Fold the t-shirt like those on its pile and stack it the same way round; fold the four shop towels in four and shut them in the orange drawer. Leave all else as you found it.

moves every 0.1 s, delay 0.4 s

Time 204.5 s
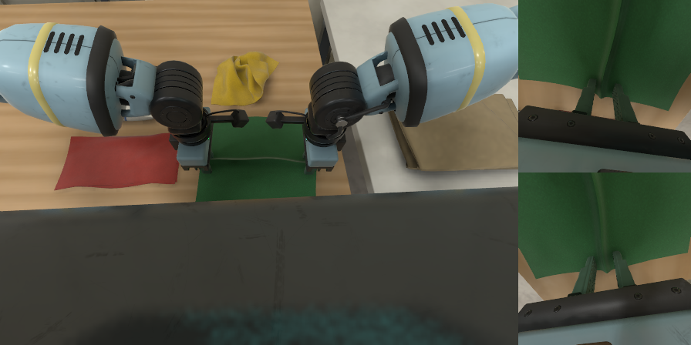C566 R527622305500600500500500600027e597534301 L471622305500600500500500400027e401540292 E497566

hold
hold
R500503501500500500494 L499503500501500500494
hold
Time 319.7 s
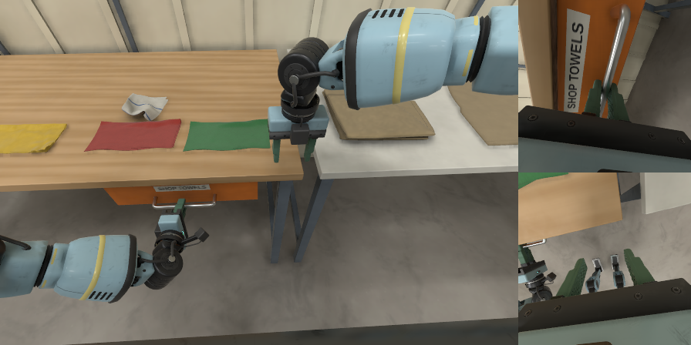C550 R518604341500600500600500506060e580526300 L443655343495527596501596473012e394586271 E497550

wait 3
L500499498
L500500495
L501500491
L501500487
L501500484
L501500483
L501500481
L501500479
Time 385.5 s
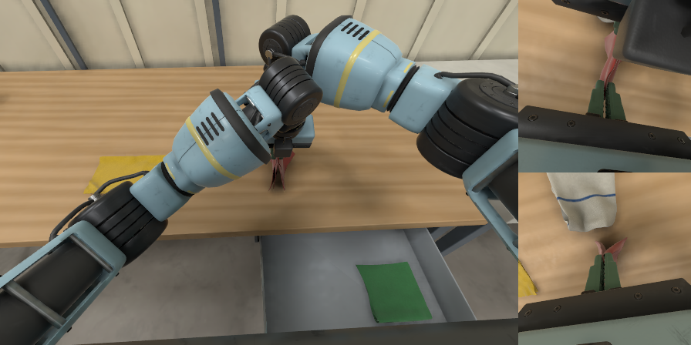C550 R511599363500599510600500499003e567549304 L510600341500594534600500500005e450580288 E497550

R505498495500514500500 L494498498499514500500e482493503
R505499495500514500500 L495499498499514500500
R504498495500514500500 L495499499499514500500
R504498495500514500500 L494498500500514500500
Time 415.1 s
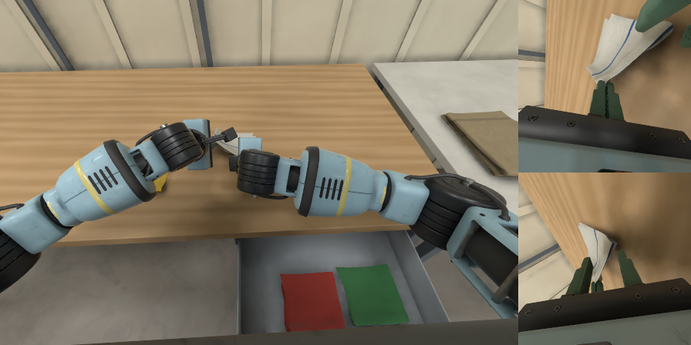C550 R489616354481565574496575434040e575582294 L469614365510565575504575434002e403585277 E497550

R498500501495507507500
R499501501496505504500e493507496
R499500501496504504500e492509495
R498501501495505506500e491510493
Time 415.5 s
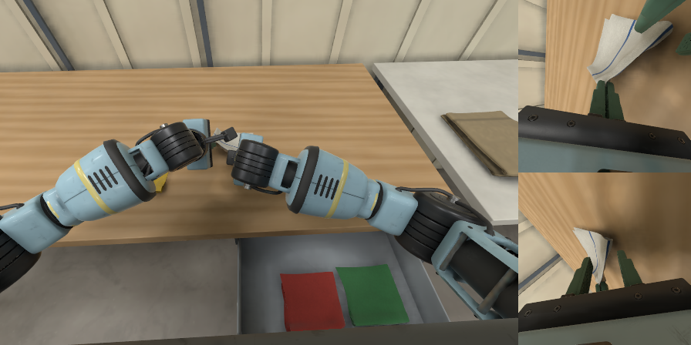C550 R488616354482569570481567428040e571589291 L469614365510565575504575434002e403585277 E497550

R498501502495505506500 L500499500
R498503503496504504500e491505496
R498506506498503502500
R497509507
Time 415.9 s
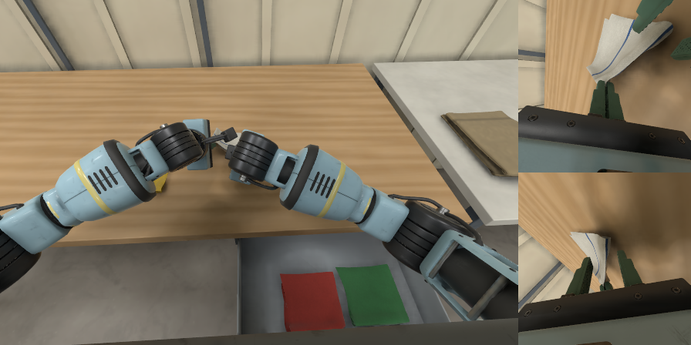C550 R488616355482573566470560426040e567593289 L469614365510565575504575434002e403585277 E497550

R498509507
R499509506
R499508505
R499505504
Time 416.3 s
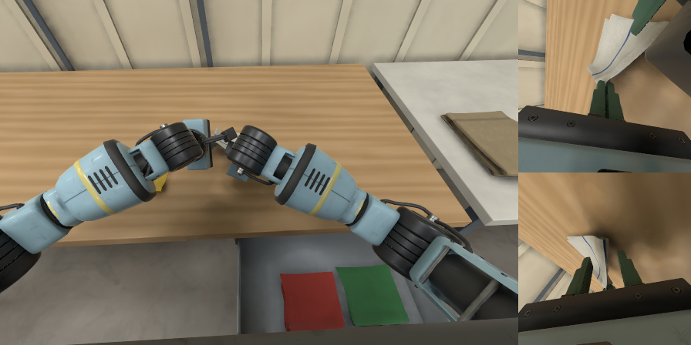C550 R487619357481575563463554425040e563595287 L469614365510565575504575434002e403585277 E497550

R500503502
hold
hold
hold
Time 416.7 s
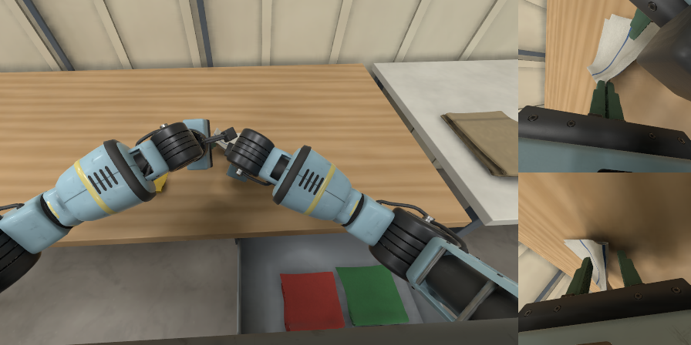C550 R486622359482575563463554425040e562596287 L469614365510565575504575434002e403585277 E497550

hold
R499501503500500500496
R498502506500500500489e498496504
R498502508e498495504
R499502507501501500491e497496502
R498502506
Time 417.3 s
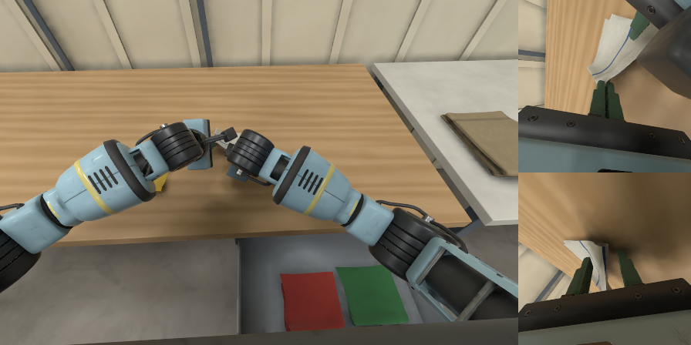C550 R486623360481575563463554425040e562596287 L469614365510565575504575434002e403585277 E497550

R499502506500500500490
R500503505500500500490
R499502504500500500495
R500502502500500500495
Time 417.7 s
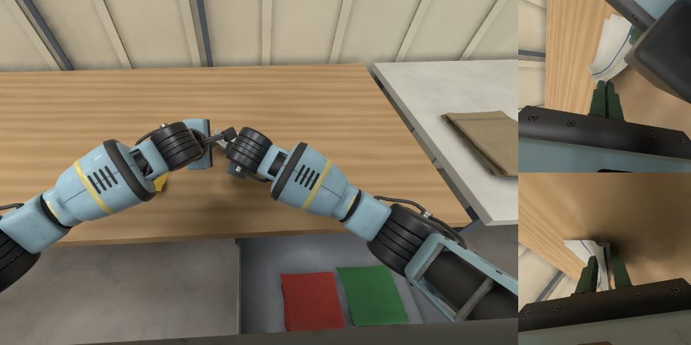C550 R485624363482575564462555425020e561594288 L469614365510565575504575434002e403585277 E497550

R500501502
hold
hold
hold
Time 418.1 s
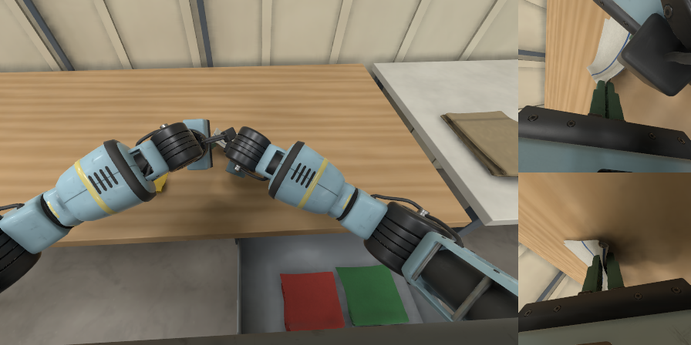C550 R485625365482575564462555425004e559593288 L469614365510565575504575434002e403585277 E497550

R500498500497499499500 L500497500498499499500
R500494499494498498500 L499493499495498498500
R500489498491497497500 L499489499492497496500
R501484498490496496500 L499487498490496495500
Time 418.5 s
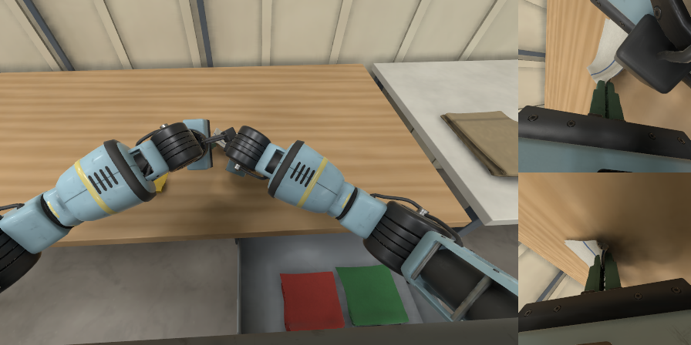C550 R485625366482574564462555426004e559593289 L469614365510565575504575434002e403586277 E497550

R502482497489495496500 L500486498489495495500
R502484496488495495500 L500487498488496496500
R501484496489495495500 L501487497488498497500
R501484496490495496500 L501488496488500497500
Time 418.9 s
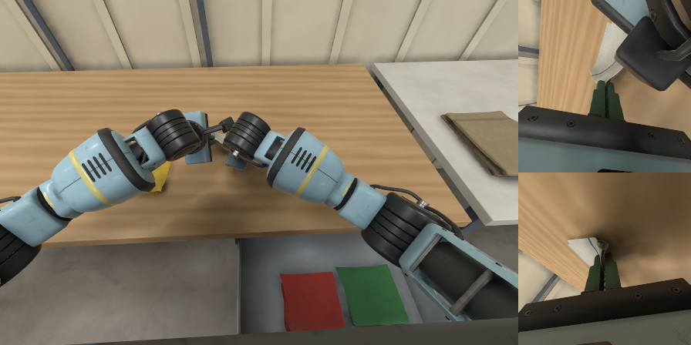C550 R485621365483581556467549419004e558590290 L469610365511571569510569428002e403584278 E497550

R503484496490495496500 L501488496488502497500
R503484495491495495500 L502488495487503498500
R504484494491495495500 L503488493487503498500
R505485493491494495500 L504488492487504498500
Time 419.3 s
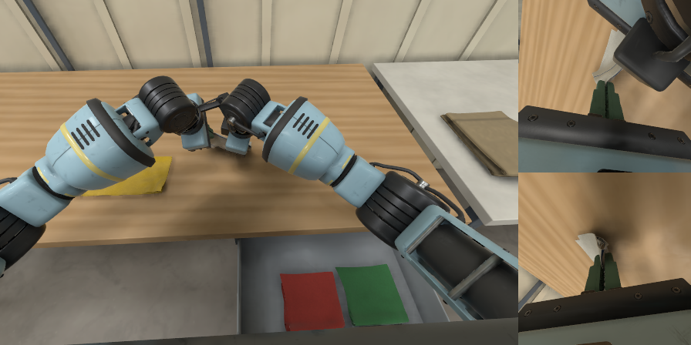C550 R486614363485590541477537410004e554582295 L469605364512582556517554418002e406579283 E497550

R505485493491494496500 L504489491487504498500
R505486492491495496500 L504489490488503498500
R506486492491495495500 L504489490488503498500
R506486491491494495500 L505489489487504499500
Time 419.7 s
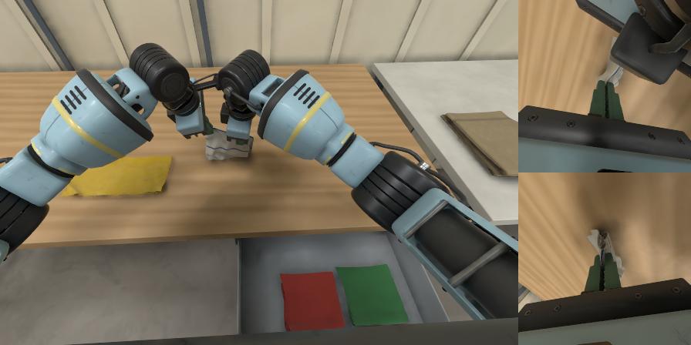C550 R487607361488596527487525404004e551574298 L469599361517590539514537408002e409573286 E497550

R507486490491494495500 L505490488487503499500
R508487490491495496500 L505491488488503498500
R506489492493496497500 L504492490490503498500
R504493494495497497500e499489502 L503494493493502499500
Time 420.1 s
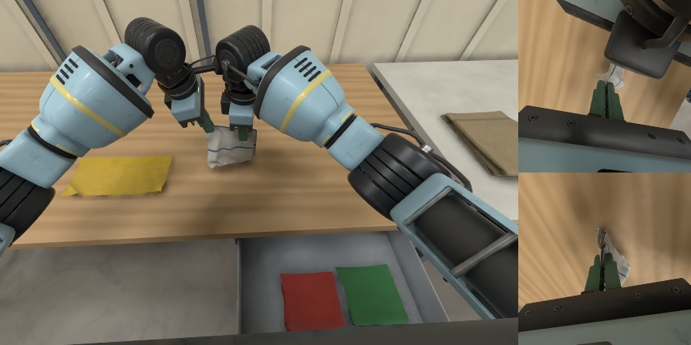C550 R490601357494599512497512401004e548567299 L471594357521595521510519402002e413568289 E497550

R502496497 L502498496496501500500
hold
R500500500
hold
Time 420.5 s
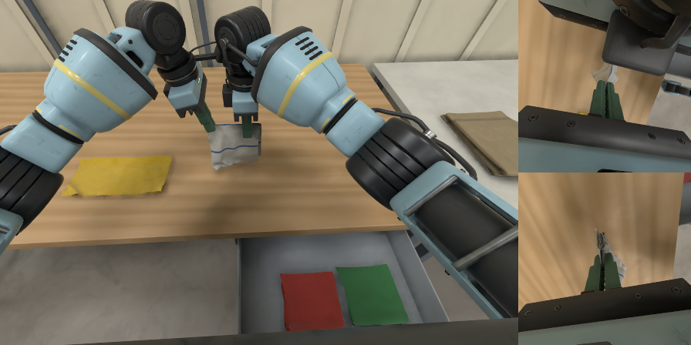C550 R492596353499600501505501400004e546561300 L473591352524597504506502400002e417564292 E497550

hold
hold
hold
hold
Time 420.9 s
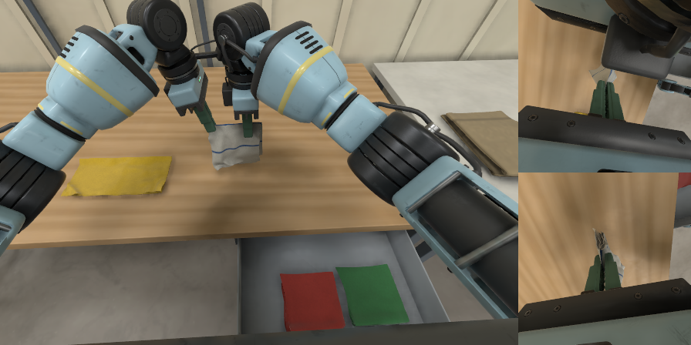C550 R493595353500600500505500400004e546559301 L474590352524597501505500400002e418564292 E497550

hold
hold
hold
hold
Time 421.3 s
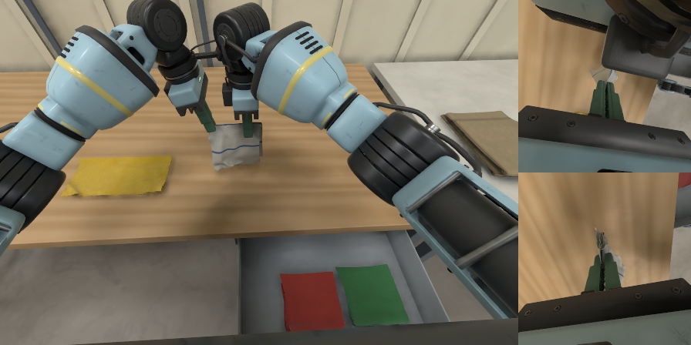C550 R493595353500600500505500400004e546559301 L474590352524597502505500400002e418564292 E497550

hold
B497499500
B488497500
L500499499 B475494500
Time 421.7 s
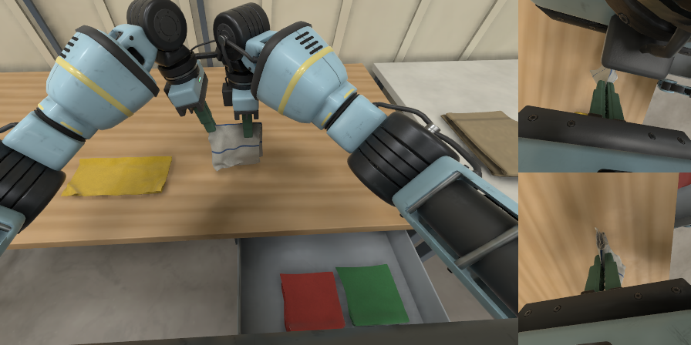C550 R493595353500600500505500400004e546559301 L474590352524597502505500400002e418564292 E497550

B463490500
B453488500
B446486499
B442485499
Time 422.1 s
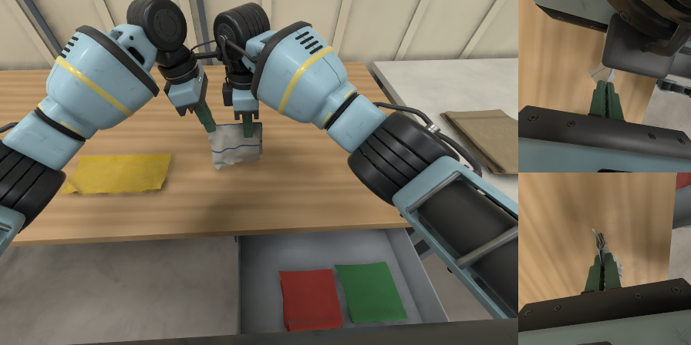C551 R493595353500600499505499400004e546559301 L474591351524597501505500400002e418563292 E497550

B440485500
B442485500
B447486500
B455488500
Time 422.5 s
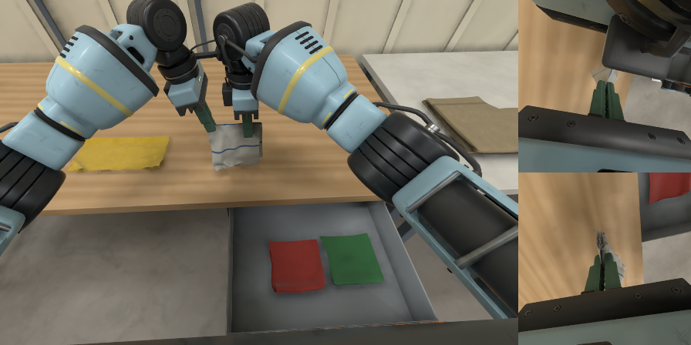C550 R493595353500600500505500400004e545559304 L474590352524597501505500400002e417564295 E497550

R500501502499500500500 B465491499
B476494499
B489497500
R499502502
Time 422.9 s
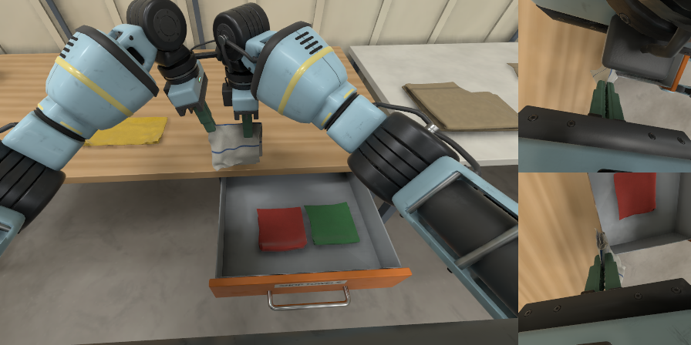C550 R493595353500600500505500400004e545559304 L473590352524597502505501400002e417564296 E497550

hold
hold
hold
hold
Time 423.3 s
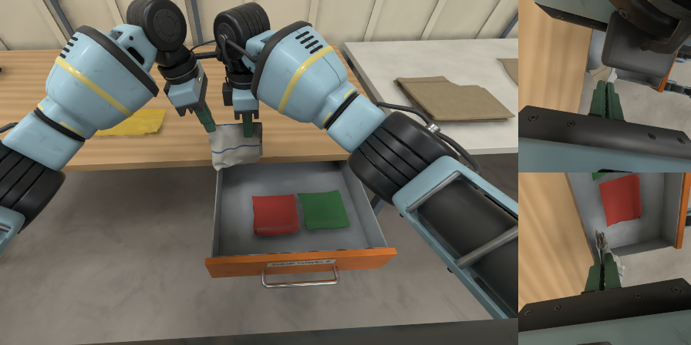C550 R493594353500600500505500400004e546559302 L473590352524597502505501400002e418564293 E497550

hold
hold
hold
hold
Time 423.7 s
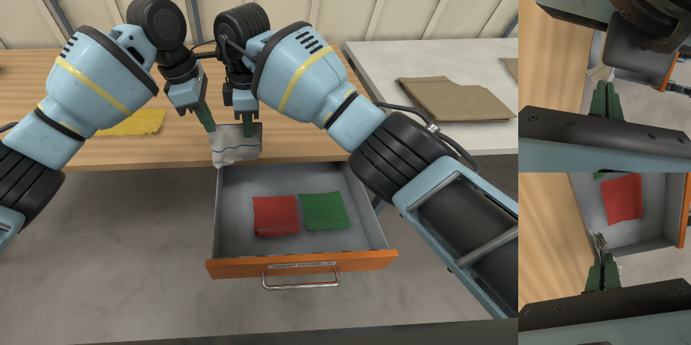C550 R493595353500600499505499400004e546559301 L473590352524597502505500400002e418564293 E497550

hold
hold
hold
hold
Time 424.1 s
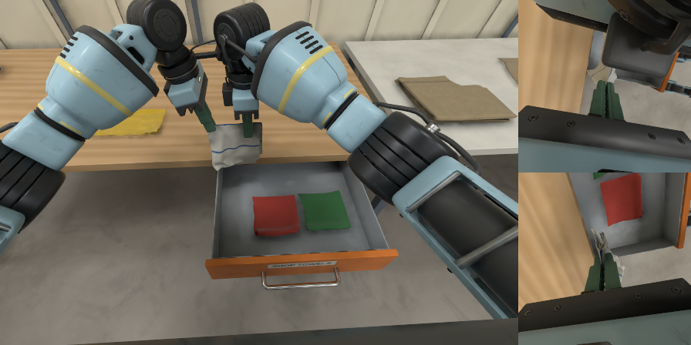C550 R493595353500600499505499400004e546559301 L473590352524597502505500400002e418564292 E497550

hold
hold
hold
hold
